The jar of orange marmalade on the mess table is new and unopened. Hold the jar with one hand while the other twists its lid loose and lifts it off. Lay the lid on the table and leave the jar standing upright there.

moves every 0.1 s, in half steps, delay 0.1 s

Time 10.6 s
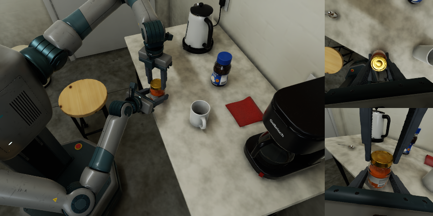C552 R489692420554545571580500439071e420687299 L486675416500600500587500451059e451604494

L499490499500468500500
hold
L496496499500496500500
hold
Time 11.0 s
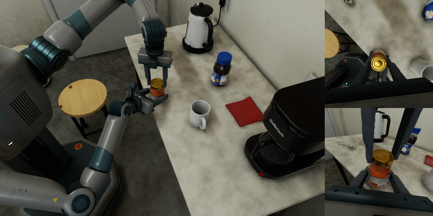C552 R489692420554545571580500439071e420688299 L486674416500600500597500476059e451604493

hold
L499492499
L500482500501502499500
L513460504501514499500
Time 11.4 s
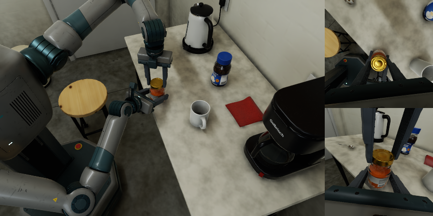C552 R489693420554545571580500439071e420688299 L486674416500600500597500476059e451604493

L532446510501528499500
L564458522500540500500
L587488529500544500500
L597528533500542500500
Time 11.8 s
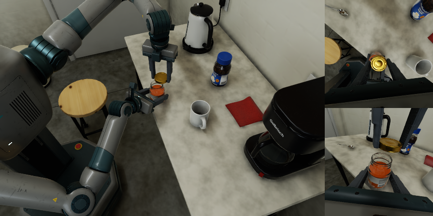C552 R489692420554545571580500439071e420688299 L493667418500600500592500460059e451601493

L589562529501538499500
L572588524500532497500e526518483
L553602518501524496500e525522484
L535600512500514497500e521524489
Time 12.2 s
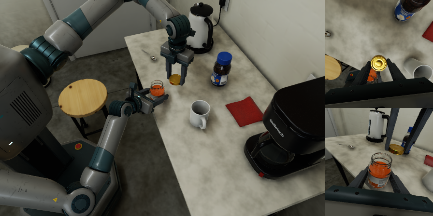C552 R489693420554545571579500439071e420688299 L508678423499600500581501441059e455600489

L519592506500508497500e519518488
L507574501e515518492
L501558501
L499542499
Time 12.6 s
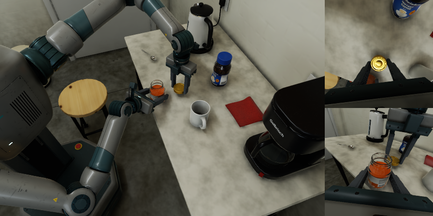C552 R489692420554545571580500439071e420688299 L512694424500600500578500437059e459603487

L497530500
L497520500
L497512500
hold
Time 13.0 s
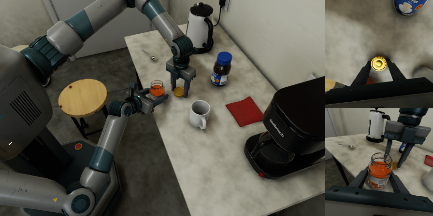C552 R489693420554545571580500439071e419688299 L512699425500600500578500437059e460605487

hold
hold
R499496499500500500531 L499500499500498500526
hold
hold
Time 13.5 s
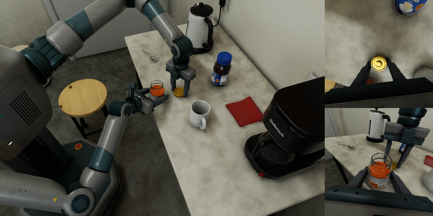C552 R489692420554545571580500439092e420687299 L512700425500600500578500437062e460605487

hold
R493496493 L496488499
R483488483 L494468500
R471474466499500501516 L494436500497500495500
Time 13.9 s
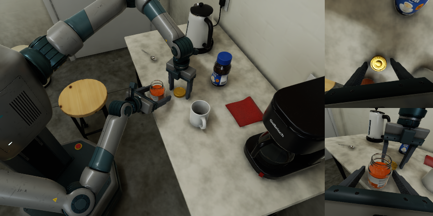C552 R489692420554545571580500439102e420687298 L512700425500600500578500438085e460605486

R457460449497500503500e504488453 L493404502492500488500
R448450438491500508520e517468448 L490382505486500480500
R445446432481500515500e534440453 L486370509479500473500
R445440432471500520500 L480370514474502466516
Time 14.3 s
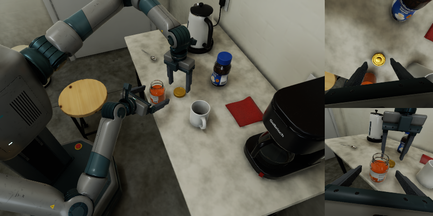C552 R483687413554547570579500439128e420686291 L511686425506600496578493438085e453607493

R447436434467500525500 L471374520471502463500
R448434438466500526500 L465386525471500463522
R453432442466500526500 L459396531472500465500e442646518
R459438453472500523500 L456414531476500470504e452620506
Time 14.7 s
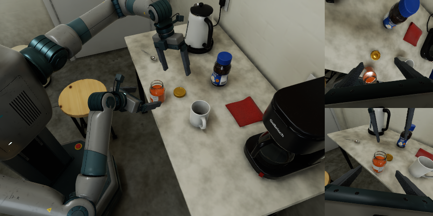C552 R475677401547565560579500439128e428671286 L508664428527594479573466441124e440632503

R468450464477500517500 L461434529483500477500
R477466477484498512500 L471458520489500485500
R489480488 L485478511
hold
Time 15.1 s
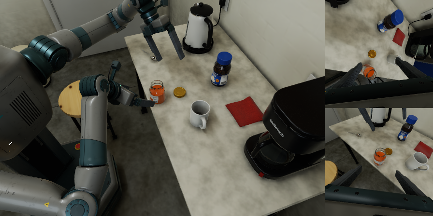C552 R469668394539577550579499439128e434657287 L501652433541585468566448446128e433649503

L496496502500500500500
L496498499
R496498499
hold
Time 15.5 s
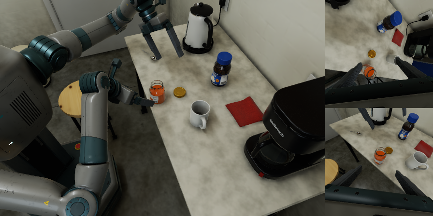C552 R469667394537579549580500440128e435655287 L501651433542585468566447446128e432651503

hold
hold
hold
hold
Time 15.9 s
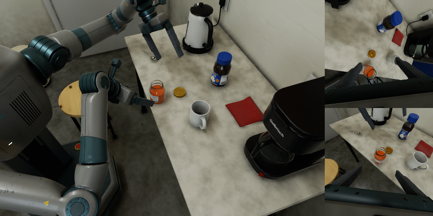C552 R469667394537579549580500440128e435655287 L501651433542585468566447446128e432651503

hold
hold
hold
hold
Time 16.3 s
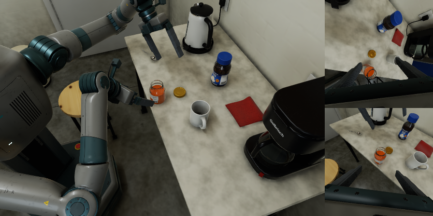C552 R469667394537579549580500440128e435655287 L501651433542585468566447446128e432651503

done
